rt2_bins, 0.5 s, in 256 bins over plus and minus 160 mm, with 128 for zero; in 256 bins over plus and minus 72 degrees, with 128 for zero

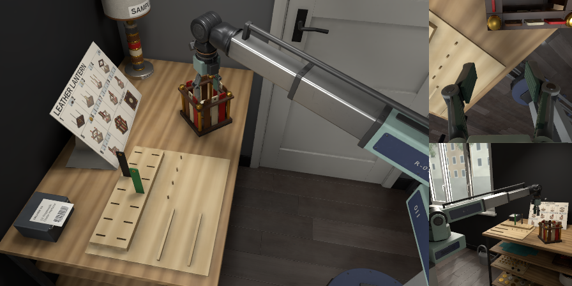R 782 -383 244, 1 0 -100, -73 -68 0, 62. Base. Camera 604 458 917, 12 -66 -74, -98 -19 1

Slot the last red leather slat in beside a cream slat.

0 109 143 139 128 128 128 0 128 128 128
